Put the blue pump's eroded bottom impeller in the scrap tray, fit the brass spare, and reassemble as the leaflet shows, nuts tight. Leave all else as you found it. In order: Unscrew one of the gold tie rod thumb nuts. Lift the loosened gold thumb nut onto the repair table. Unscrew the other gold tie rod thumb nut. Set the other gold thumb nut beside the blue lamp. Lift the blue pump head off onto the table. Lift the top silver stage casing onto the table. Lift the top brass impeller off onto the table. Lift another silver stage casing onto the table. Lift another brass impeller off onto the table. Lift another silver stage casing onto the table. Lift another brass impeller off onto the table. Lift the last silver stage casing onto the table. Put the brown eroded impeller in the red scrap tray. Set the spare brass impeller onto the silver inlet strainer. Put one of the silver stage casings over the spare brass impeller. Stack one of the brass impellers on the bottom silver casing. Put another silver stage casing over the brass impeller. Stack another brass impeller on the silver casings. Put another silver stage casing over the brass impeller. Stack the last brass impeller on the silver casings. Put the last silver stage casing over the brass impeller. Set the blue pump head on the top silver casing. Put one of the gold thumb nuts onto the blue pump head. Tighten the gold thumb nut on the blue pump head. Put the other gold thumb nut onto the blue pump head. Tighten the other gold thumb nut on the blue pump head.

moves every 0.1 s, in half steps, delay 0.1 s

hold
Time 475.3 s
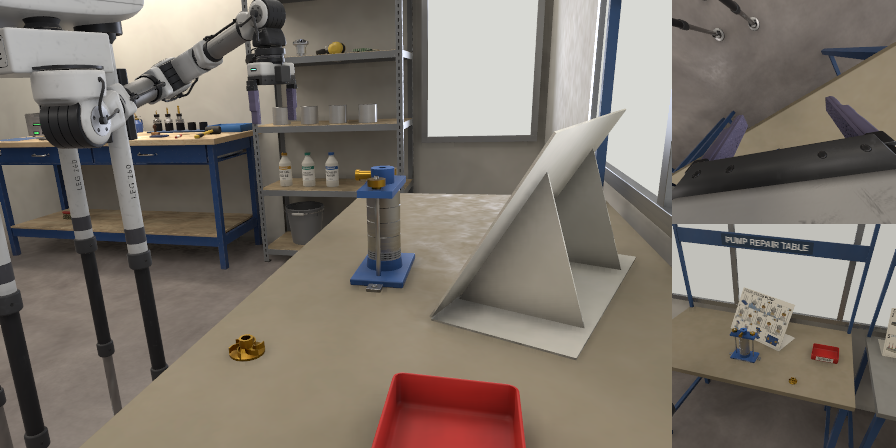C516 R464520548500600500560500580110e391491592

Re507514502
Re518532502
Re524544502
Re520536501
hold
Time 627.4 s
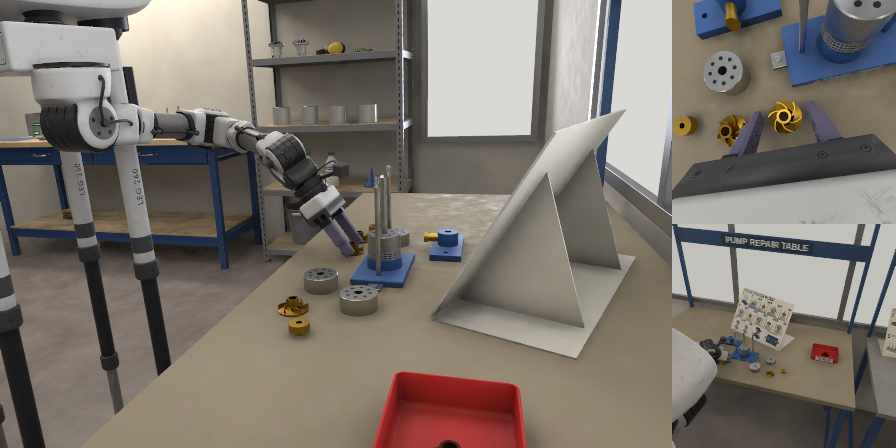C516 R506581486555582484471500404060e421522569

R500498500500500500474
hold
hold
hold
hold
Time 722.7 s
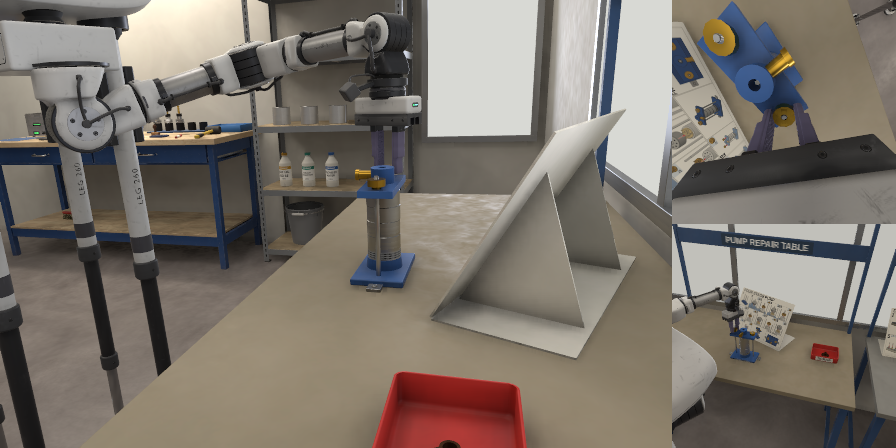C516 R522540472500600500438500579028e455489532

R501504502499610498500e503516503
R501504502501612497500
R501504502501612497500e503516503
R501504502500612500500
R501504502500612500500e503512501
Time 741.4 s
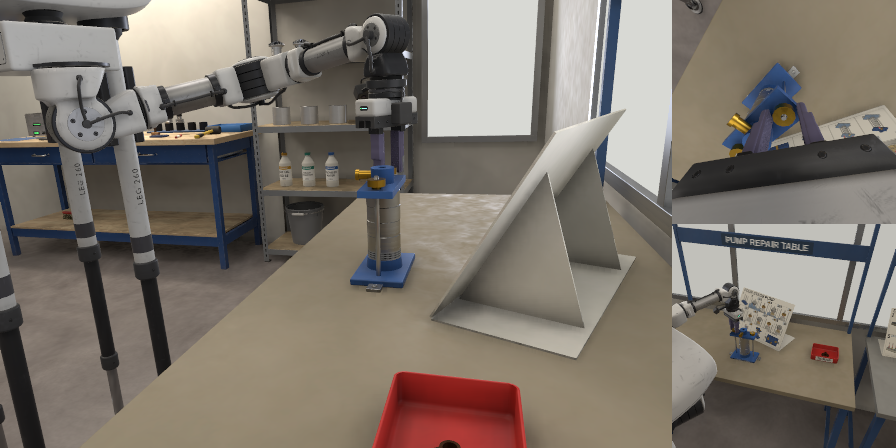C516 R523541472500600500560500580036e457494533

R500500500500390500500
R500500500500390500500e497486499
R500500500498390501500
R500500500498390501500e497486499
R500500500500390500500
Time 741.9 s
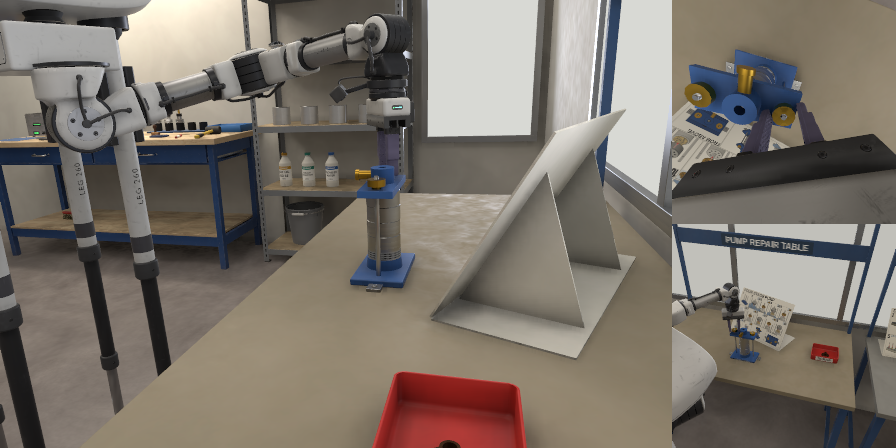C516 R523541472500600500461500592036e456490533

R500498500500390500500e497482497
R499500498498390501500
R500500500498390501500e497482497
R500500500501396502500
R500498500500436500500
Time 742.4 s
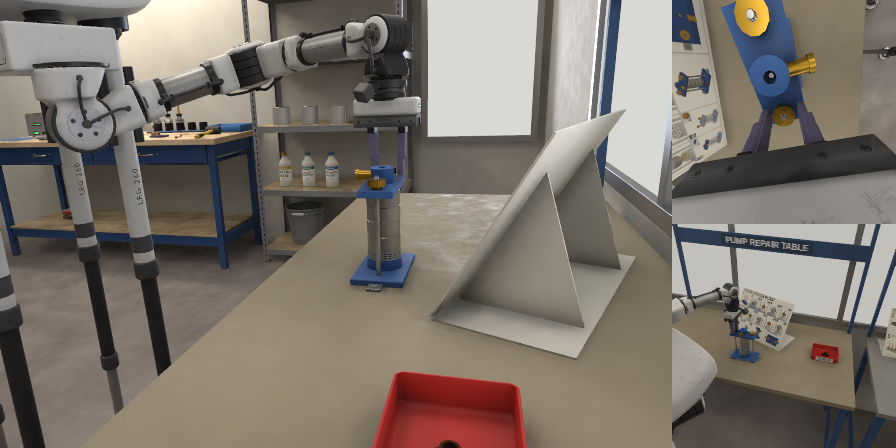C516 R523541472500600500401500513036e455486532

R500500500500478500500
hold
R500500500500500500483
hold
hold
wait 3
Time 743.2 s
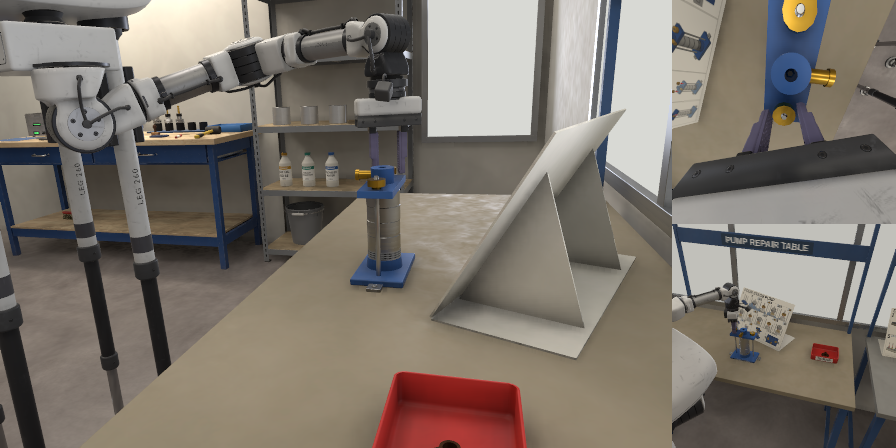C516 R523541472500600500400500494036e455486532

hold
hold
R500500500500508500500
R500500500500546500500e501506502
R500500500500588500500e503510501
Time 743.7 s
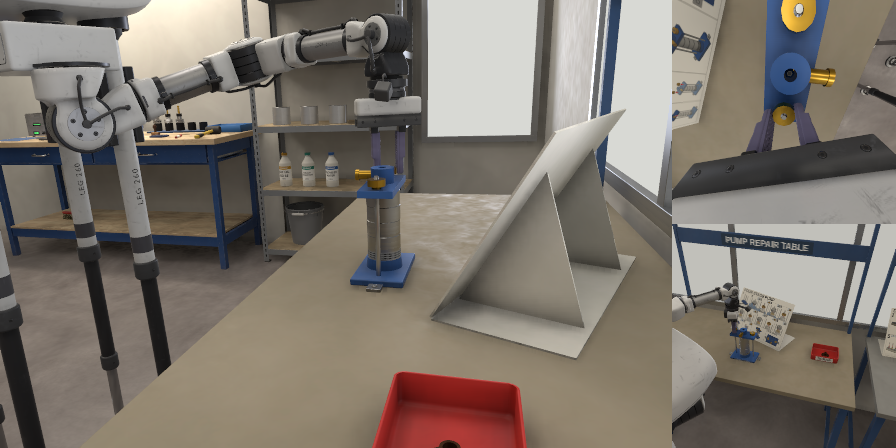C516 R523541472500600500400500501029e455486532

R500500500500606500500
R500500500500610500500e503516503
R500500500499610498500
R500500500499610498500e503516503
R500500500499612498500
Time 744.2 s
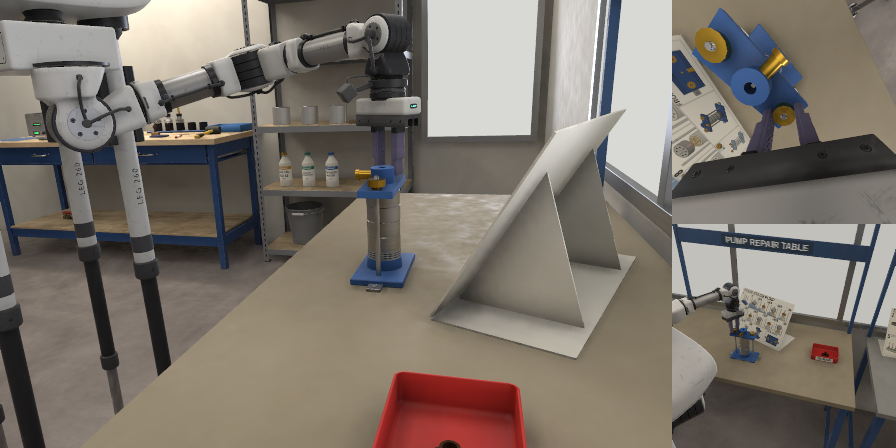C516 R523541472499600500447500585029e456491533

R500500500499612498500e503510501
R500500500499610498500
R501500502499610498500e501514504
R501500502500610500500
R501502502500610500500e501510502
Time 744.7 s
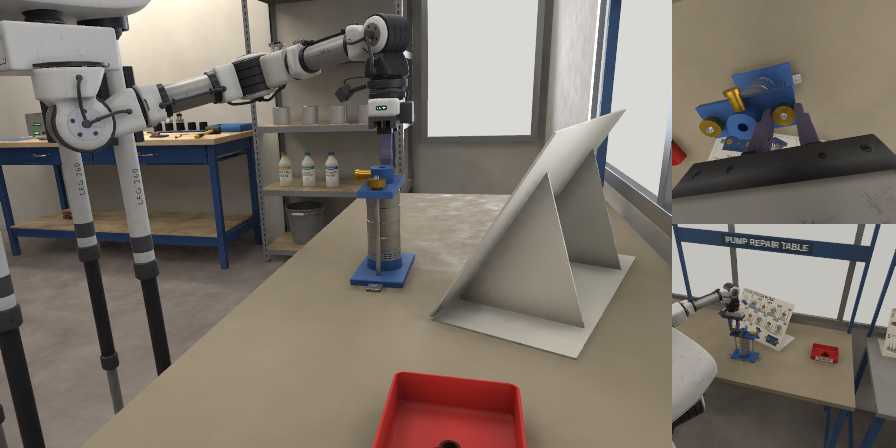C516 R523541472500600500547500588029e457495533

R501502502500610500500
R501502502499610498500e503510501
R501502502499610498500
R501502502499610498500e501508502
R501502502502610499500
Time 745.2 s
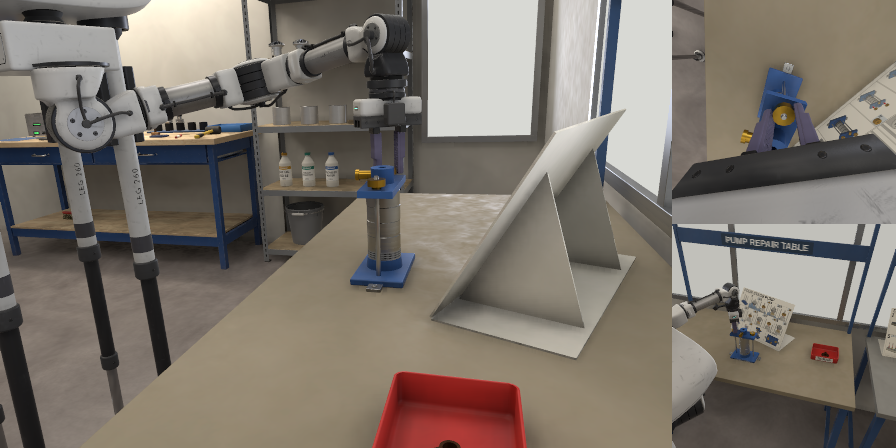C516 R523541472500600500600500504029e457497533

R501502502501610497500e501508502
R501502502499610498500
R501502502499610498500e501506502
R501502502499610498500
R501502502499610498500e499504503
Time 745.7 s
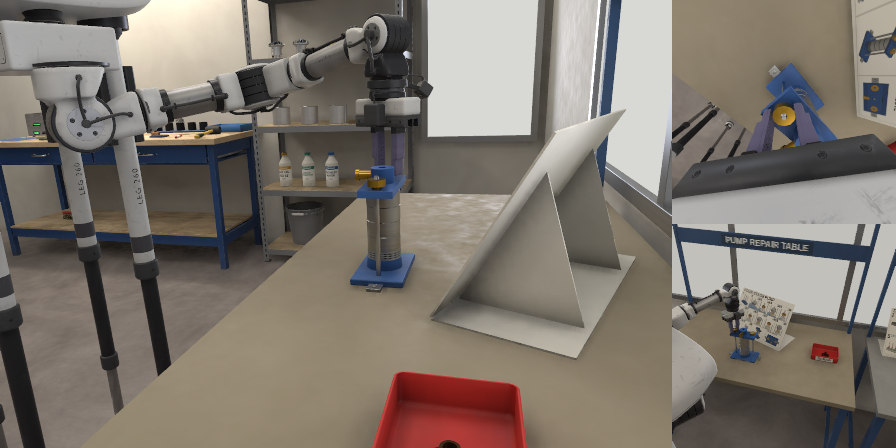C516 R522541472500600500554500416029e458500533

R501502502499612498500
R501502502499612498500
R501502502499610498500e501508502
R501502502499602498500
R501502502500564500500
